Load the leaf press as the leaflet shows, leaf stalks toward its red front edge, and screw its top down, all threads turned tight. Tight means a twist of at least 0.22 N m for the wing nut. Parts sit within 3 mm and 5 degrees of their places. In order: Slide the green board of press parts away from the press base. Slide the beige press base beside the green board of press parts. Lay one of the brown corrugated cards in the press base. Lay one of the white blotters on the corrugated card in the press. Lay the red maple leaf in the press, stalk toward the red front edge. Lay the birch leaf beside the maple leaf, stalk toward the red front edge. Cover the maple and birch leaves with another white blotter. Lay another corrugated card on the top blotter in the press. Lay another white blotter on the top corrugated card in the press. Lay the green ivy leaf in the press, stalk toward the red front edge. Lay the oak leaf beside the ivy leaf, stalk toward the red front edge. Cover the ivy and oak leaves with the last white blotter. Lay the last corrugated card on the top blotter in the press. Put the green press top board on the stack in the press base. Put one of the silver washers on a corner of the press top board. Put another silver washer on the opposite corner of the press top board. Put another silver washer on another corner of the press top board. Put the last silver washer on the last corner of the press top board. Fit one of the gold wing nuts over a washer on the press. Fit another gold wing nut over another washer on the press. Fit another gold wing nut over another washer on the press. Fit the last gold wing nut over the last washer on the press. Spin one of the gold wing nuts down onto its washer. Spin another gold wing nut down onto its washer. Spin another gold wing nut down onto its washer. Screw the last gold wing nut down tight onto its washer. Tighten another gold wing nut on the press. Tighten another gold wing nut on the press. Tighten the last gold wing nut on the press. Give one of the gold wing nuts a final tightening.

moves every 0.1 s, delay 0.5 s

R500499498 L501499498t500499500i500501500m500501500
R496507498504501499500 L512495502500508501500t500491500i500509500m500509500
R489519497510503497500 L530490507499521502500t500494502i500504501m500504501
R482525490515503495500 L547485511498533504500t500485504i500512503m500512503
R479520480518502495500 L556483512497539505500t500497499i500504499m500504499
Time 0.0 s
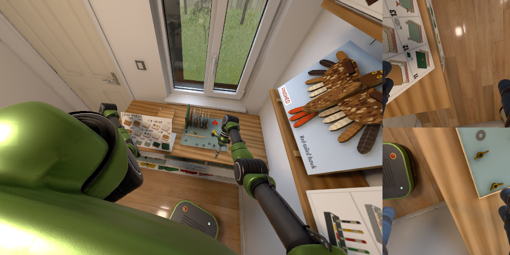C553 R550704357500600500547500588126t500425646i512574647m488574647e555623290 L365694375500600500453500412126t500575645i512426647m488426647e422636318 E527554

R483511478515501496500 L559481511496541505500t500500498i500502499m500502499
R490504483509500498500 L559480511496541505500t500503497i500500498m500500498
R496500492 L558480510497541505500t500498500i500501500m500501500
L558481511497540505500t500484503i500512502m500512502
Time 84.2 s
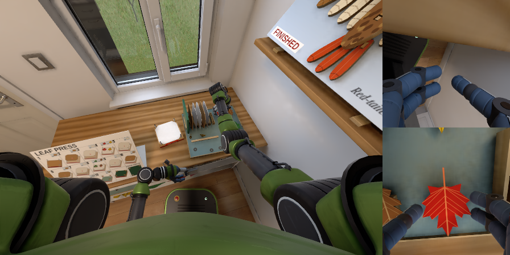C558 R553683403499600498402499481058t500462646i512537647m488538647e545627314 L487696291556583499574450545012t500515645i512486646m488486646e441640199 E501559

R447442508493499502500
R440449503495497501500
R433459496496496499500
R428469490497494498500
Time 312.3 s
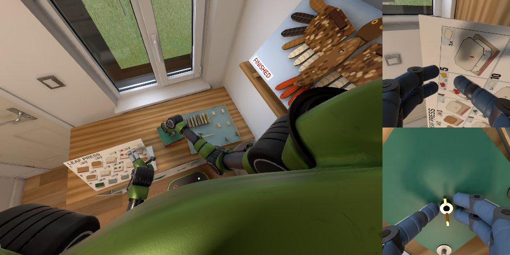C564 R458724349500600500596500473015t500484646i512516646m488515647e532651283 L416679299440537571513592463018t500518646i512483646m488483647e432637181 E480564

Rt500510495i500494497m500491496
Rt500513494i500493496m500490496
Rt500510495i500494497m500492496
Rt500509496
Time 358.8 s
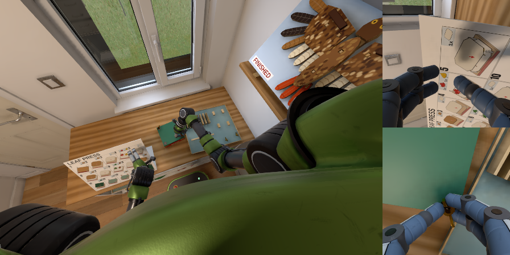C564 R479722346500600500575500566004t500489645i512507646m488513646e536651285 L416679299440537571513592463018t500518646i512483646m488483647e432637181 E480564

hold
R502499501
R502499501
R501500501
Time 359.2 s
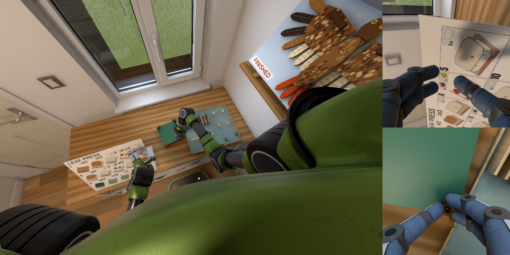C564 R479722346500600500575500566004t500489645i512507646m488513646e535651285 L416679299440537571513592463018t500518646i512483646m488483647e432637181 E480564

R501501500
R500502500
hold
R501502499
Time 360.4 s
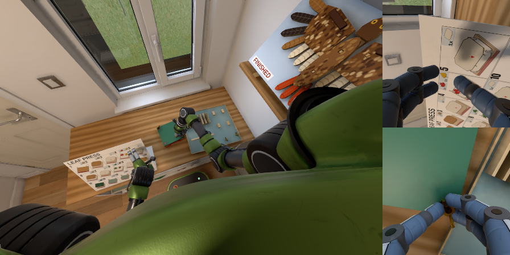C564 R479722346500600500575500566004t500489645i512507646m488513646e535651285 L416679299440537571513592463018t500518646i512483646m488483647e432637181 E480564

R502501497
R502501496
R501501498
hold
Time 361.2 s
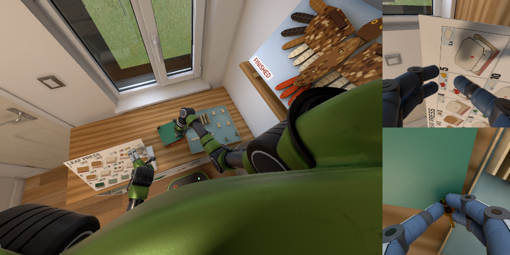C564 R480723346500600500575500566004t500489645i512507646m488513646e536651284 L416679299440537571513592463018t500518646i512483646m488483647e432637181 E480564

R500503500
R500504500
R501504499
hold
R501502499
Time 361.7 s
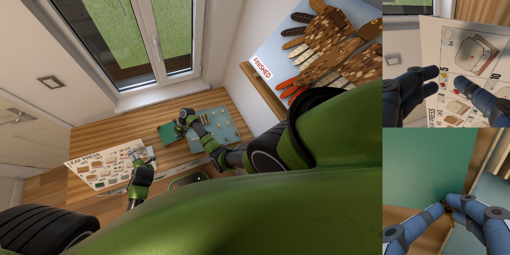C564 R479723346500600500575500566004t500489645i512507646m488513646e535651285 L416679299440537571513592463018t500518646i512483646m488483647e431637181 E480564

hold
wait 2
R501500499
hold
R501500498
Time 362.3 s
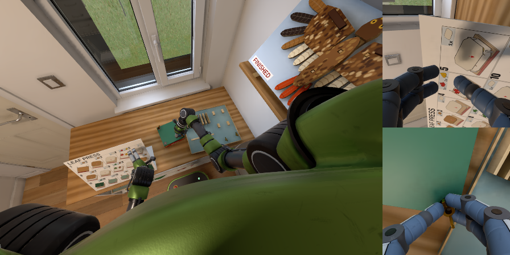C564 R479723346500600500575500566004t500489645i512507646m488512646e536651285 L416679299440537571513592463018t500518646i512483646m488483647e432637181 E480564

R500499498
R500500499
R500501499
hold
R500502498
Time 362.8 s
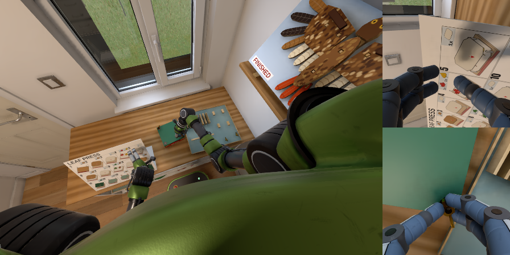C564 R480723346500600500575500566004t500489645i512507646m488513646e536651284 L416679299440537571513592463018t500518646i512483646m488483647e432637181 E480564

hold
R500501499
R500500500t500509497i500494498m500487495
hold
hold
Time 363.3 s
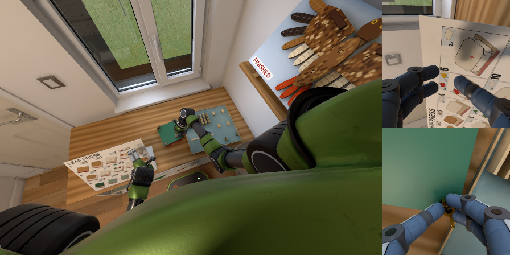C564 R479723346500600500575500566004t500489645i512508646m488513646e536651285 L416679299440537571513592463018t500518646i512483646m488483647e431637181 E480564

R500501499
R500502499
hold
R501501500
R501500501
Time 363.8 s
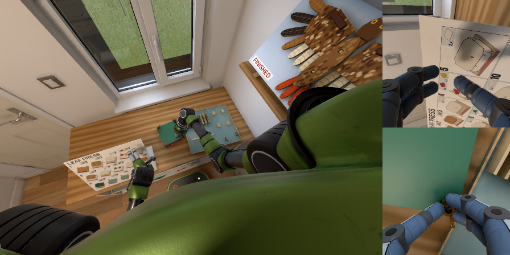C564 R479723346500600500575500566004t500489645i512507646m488513646e535651285 L416679299440537571513592463018t500518646i512483646m488483647e431637181 E480564

hold
R501500500
R502499500
hold
R502498499
hold
R502499498
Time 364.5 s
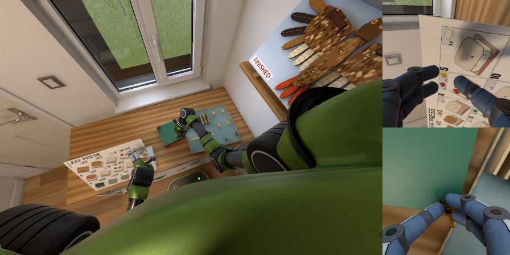C564 R480723346500600500575500566004t500489646i512507646m488512646e536651285 L416679299440537571513592463018t500518646i512483646m488483647e432637181 E480564

R502501498
R502502499
R501503498
R501504499
R501505498
hold
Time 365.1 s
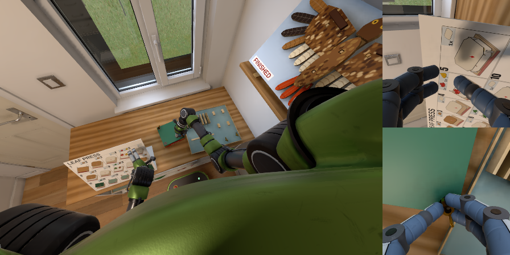C564 R480723346500600500575500566004t500488646i512507646m488512646e536651284 L416679299441537571513592463018t500518646i512483646m488483647e432637180 E480564

R501503499
Ri500496498m500489496
R501502499
hold
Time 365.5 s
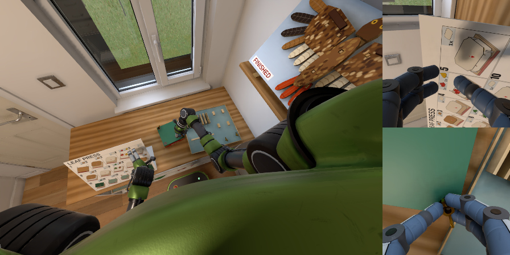C564 R480723346500600500575500566004t500488646i512507646m488512646e536651285 L416679299440537571513592463018t500518646i512483646m488483647e432637181 E480564

hold
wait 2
R501501499
hold
R501502499
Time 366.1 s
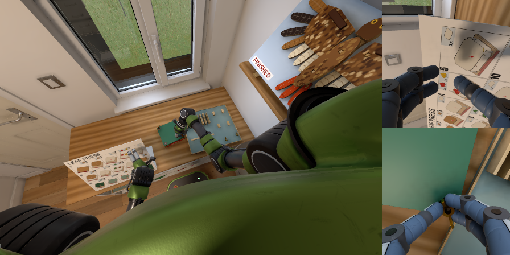C564 R480723346500600500575500566004t500488646i512507646m488512646e536651285 L416679299440537571513592463018t500518646i512483646m488483647e432637181 E480564

R501502498t500511495
R502501497
R501500497
hold
R500500496
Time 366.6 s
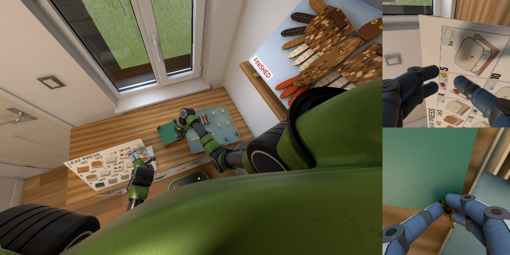C564 R480723346500600500575500566004t500489646i512507646m488512646e536651285 L416679299440537571513592463018t500518646i512483646m488483647e432637181 E480564

R500499497
R501500498
R501501499
hold
R501502499
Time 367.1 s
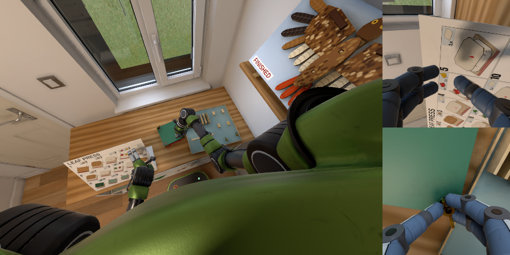C564 R480723345500600500575500566004t500489645i512507646m488512646e536651284 L416679299440537571513592463018t500518646i512483646m488483647e432637180 E480564

R501503499
R500503498
R500501498
R499500499
R500500500
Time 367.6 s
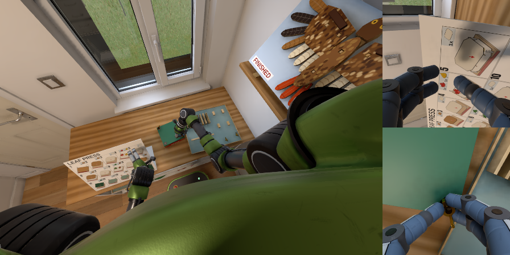C564 R480723346500600500575500566004t500489645i512508646m488513646e536651284 L416679299440537571513592463018t500518646i512483646m488483647e432637181 E480564

R500501500
R500502500
hold
R500503500
R499502500
R499500501
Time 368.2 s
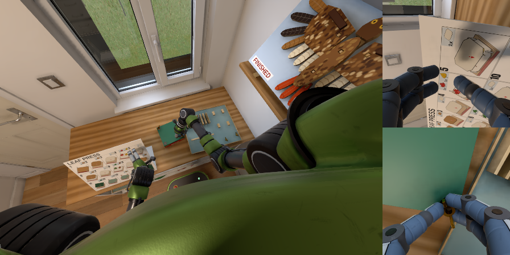C564 R479723346500600500575500566004t500489645i512507646m488513646e536651284 L416679299440537571513592463018t500518646i512483646m488483647e431637181 E480564

R500500501
R500501501
hold
R501502500
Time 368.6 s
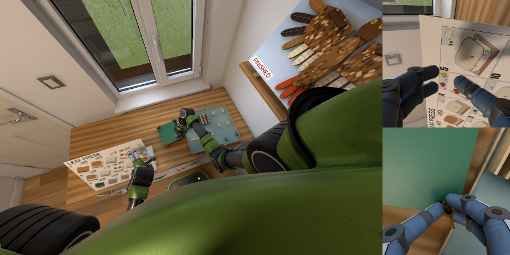C564 R479723346500600500575500566004t500489645i512507646m488513646e535651285 L416679299440537571513592463018t500518646i512483646m488483647e431637181 E480564

hold
R500501501
R500500502
hold
R500501501
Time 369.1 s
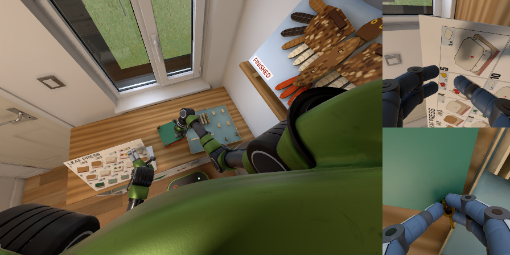C564 R479723346500600500575500566004t500489645i512507646m488512646e535651285 L416679299440537571513592463018t500518646i512483646m488483647e432637181 E480564

hold
R500502500
hold
R501501502
R500500501
hold
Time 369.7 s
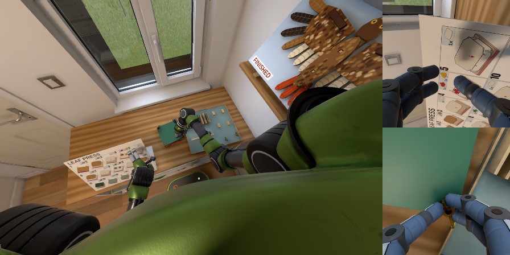C564 R480723346500600500575500566004t500489645i512507646m488512646e535651285 L416679299440537571513592463018t500518646i512483646m488483647e432637181 E480564

R500501500
hold
R501502500
R501502501
R501500502
R501500501
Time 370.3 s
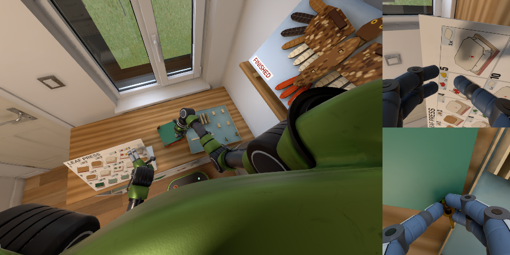C564 R480723346500600500575500566004t500489645i512507646m488512646e535651285 L416679299440537571513592463018t500518646i512483646m488483647e432637181 E480564

R501501500
hold
R501502500
hold
R501503500
R502501501
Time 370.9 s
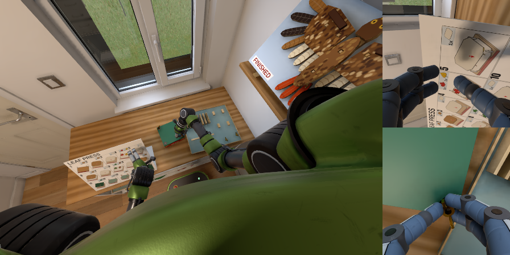C564 R480723346500600500575500566004t500489645i512507646m488512646e536651285 L416679299440537571513592463018t500518646i512483646m488483647e432637181 E480564

R503501501i500496500
R502501500
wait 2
R501502499
hold
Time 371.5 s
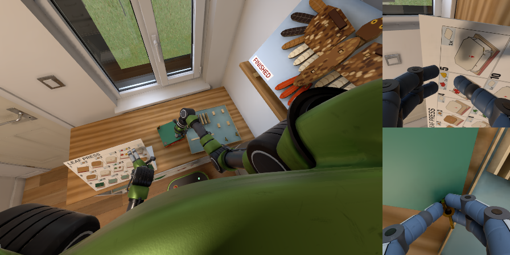C564 R480723346500600500575500566004t500489645i512507646m488512646e536651285 L416679299440537571513592463018t500518646i512483646m488483647e432637181 E480564

R502501500
R503500499
R504500499
R504499499
R502499498
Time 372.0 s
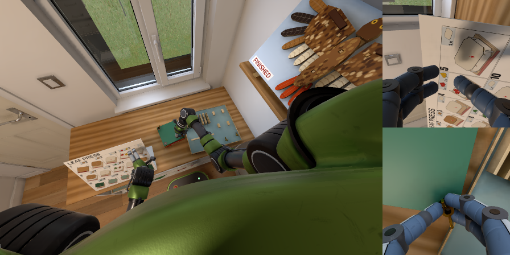C564 R480723346500600500575500566004t500488645i512507647m488512646e536651285 L416679299440537571513592463018t500518646i512483646m488483647e432637181 E480564

R500500498
R500501498
R500502499i500496497m500490496
R501503499
R501503498
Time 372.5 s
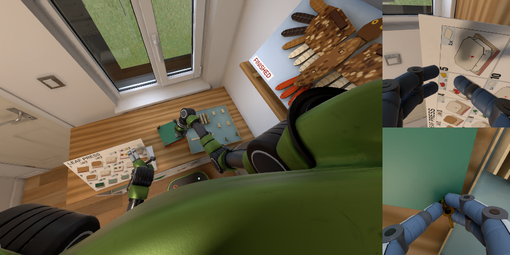C564 R480723346500600500575500566004t500488645i512507647m488512646e536651284 L416679299441537571513592463018t500518646i512483646m488483647e432637181 E480564

R502502498
R502501497
R501500498
hold
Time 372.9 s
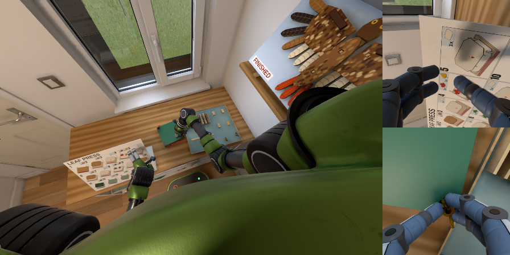C564 R480723346500600500575500566004t500489645i512507647m488512646e536651284 L416679299440537571513592463018t500518646i512483646m488483647e431637181 E480564

R501501499
R501502499
R501503499
R501502498
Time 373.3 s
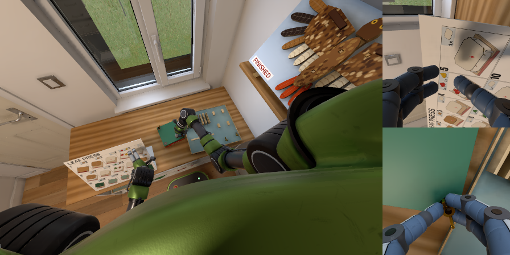C564 R480723345500600500575500566004t500489645i512508646m488513646e536651284 L416679299441537571513592463018t500518646i512483646m488483647e432637181 E480564

R501501497
hold
R501501498
hold
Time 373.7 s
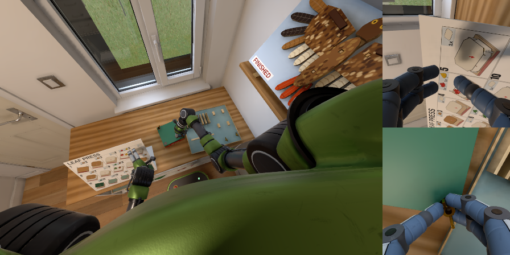C564 R480723346500600500575500566004t500489645i512508646m488513646e536651285 L416679299440537571513592463018t500518646i512483646m488483647e432637181 E480564

hold
R501500499500507500500
R501500500500515500500
R501500500500521500500
R501500500500523500500
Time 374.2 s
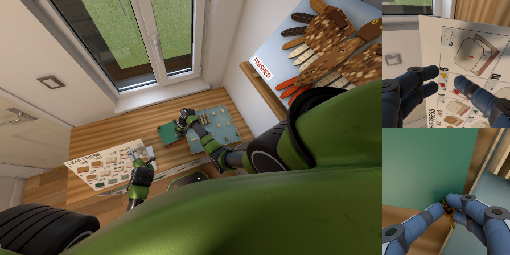C564 R480723345500600500575500566004t500489645i512508646m488513646e536651284 L416679299440537571513592463018t500518646i512483646m488483647e432637181 E480564

R501500500500523500500
R501500499500523500500
R501500499500522501500
R501500499500521501500
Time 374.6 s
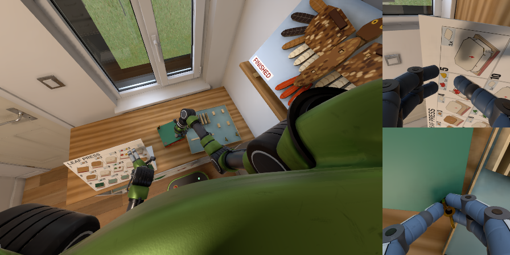C564 R480723346501600500584500554004t500489645i512508646m488513646e537652283 L416679299440537571513592463018t500518646i512483646m488483647e432637181 E480564

R501500499500515501500
hold
R501500499501503500500
hold
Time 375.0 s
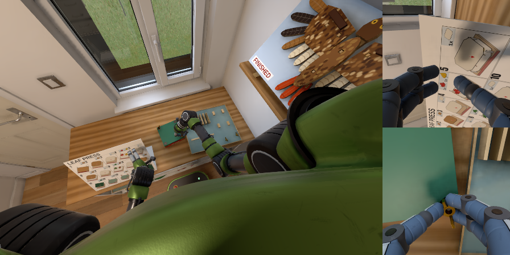C564 R480723346501600499595500530004t500489645i512508646m488513646e539652279 L416679299440537571513592463018t500518646i512483646m488483647e432637181 E480564

hold
R501500499500500500500
Rt500509496i500495498
Rt500504498i500498499m500495498
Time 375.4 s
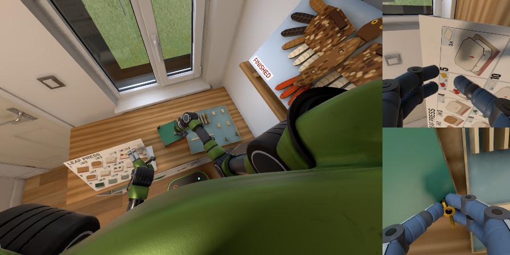C564 R480723346500600499598500520004t500489645i512508646m488513646e540653277 L416679299440537571513592463018t500518646i512483646m488483647e432637181 E480564

Rt500499500i500501500m500501500
Rt500498500i500502500m500502500
Rt500497500i500503500m500503500
Rt500496500i500505500m500504500
Rt500491500i500513500m500509500
Ri500514500m500506500
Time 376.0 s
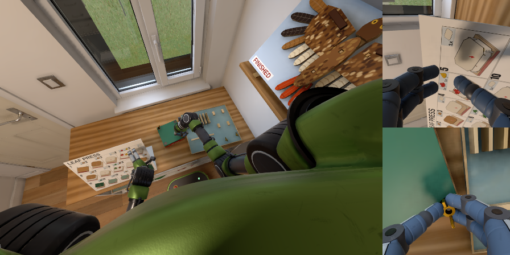C564 R480723346500600499598500520006t500488645i512508646m488514646e540653277 L416679299440537571513592463018t500518646i512483646m488483647e432637181 E480564

Ri500509500m500503500
Ri500503500
hold
hold
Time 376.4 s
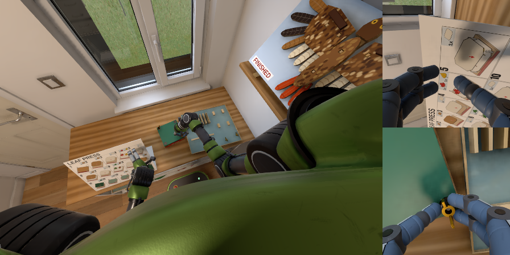C564 R480723346500600499598500520015t500484645i512513646m488518646e540653277 L416679299440537571513592463018t500518646i512483646m488483647e432637181 E480564

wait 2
R500499499
R500494499
R501487499
R505474500499499500500
R512461502497499501500
R529460505494498502500
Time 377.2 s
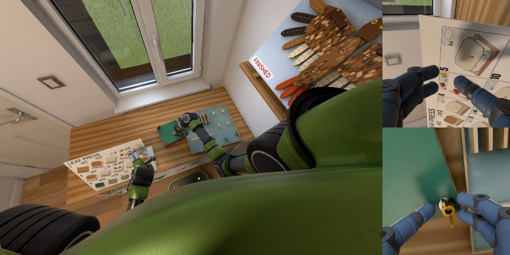C564 R480723346500600500598500520026t500478645i512521646m488521646e540653277 L416679299440537571513592463018t500518646i512483646m488483647e432637181 E480564

R548470506493498502500
R565486506493498501500
R573499505494498500500
R576508504
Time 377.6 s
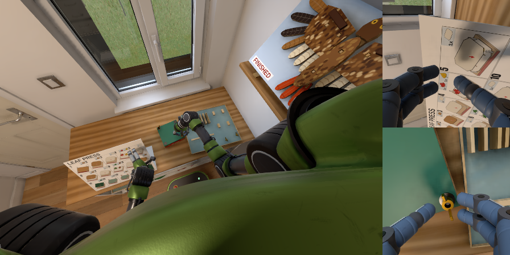C564 R481716346500600499598500521026t500478645i512521646m488521646e541653276 L416679299440537571513592463018t500518646i512483646m488483647e432637181 E480564

R577512502
R577514500499500498500
R576515499
R576516497500501497500
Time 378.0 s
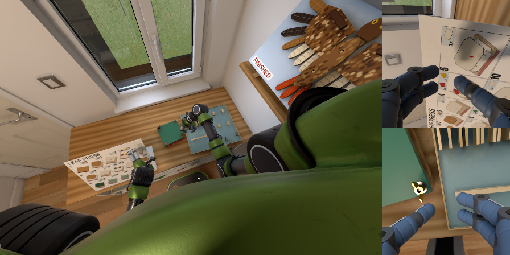C564 R499709348498600491597504523026t500478645i512521646m488521646e543653274 L416679299441537571513592463018t500518646i512483646m488483647e432637181 E480564

R576516495501502497500
R576517492503502497500
R575519488505502498500
R572524484506501498500
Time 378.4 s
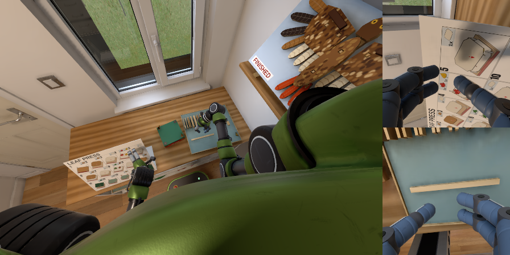C564 R524713348498599489597504523026t500478645i512521646m488521646e545653272 L416679299441537571513592463018t500518646i512483646m488483647e431637181 E480564

R568529479508501499500
R551526482
R530516488504500499500
hold
